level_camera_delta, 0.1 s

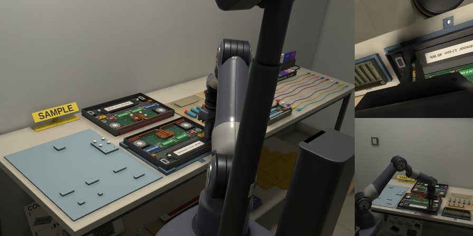R 205 762 1432, 0 100 0, -69 0 -72, 10. Base. Camera 809, 5 44 90, 99 -10 0

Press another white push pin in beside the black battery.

R500507500500500500496 B500500500
